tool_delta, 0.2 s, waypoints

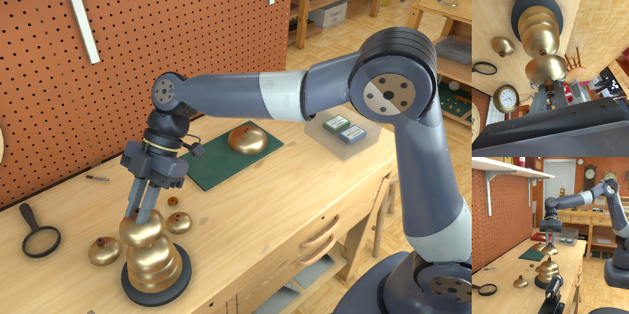R -188 503 406, -36 77 -52, 83 1 -56, 17. Base. Camera 715, -2 67 74, 100 2 0

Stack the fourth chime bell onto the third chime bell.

R502500503501499501483
